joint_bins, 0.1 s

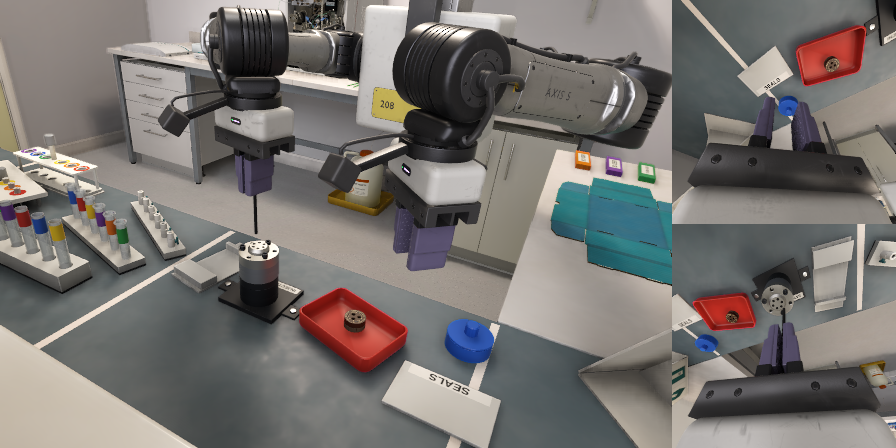R joints 96 4 -88 54 94 -96 -119, 644 0 184, 0 0 -100, -18 -98 0, 3. L joints 95 27 -84 57 89 -99 -13, 681 247 189, 0 0 -100, -68 -73 0, 24. Torso joints 221. Base. Camera 1070 363 414, -78 -43 -46, -51 86 6

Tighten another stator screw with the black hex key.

128 126 128 121 128 127 114 0 128 128 128 128 128 128 128 65 128 128 128 128
